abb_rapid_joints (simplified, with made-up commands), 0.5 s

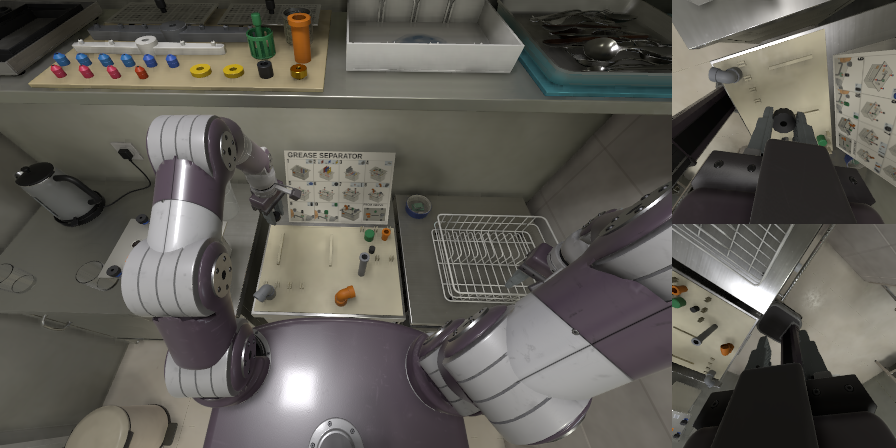R joints 53 -12 31 119 0 43 -9, 218 -396 357, 0 0 -100, -70 -71 0, 42. L joints 2 26 29 87 1 37 61, 474 202 247, 0 -1 -100, 90 -43 1, 31. Torso joints 939. Base. Camera 13 2 902, 55 2 -83, 3 -100 0
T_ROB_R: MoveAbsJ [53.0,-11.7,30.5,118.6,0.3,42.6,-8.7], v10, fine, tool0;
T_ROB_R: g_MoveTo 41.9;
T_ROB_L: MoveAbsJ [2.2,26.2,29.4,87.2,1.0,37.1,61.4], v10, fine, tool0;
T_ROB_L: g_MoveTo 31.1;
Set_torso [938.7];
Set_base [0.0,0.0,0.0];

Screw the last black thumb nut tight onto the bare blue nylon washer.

T_ROB_R: MoveAbsJ [53.0,-11.7,30.5,118.7,0.2,42.6,-8.6], v10, fine, tool0;
T_ROB_L: MoveAbsJ [14.9,29.2,25.9,82.0,0.5,42.7,71.5], v200, fine, tool0;
T_ROB_L: g_MoveTo 21.2;
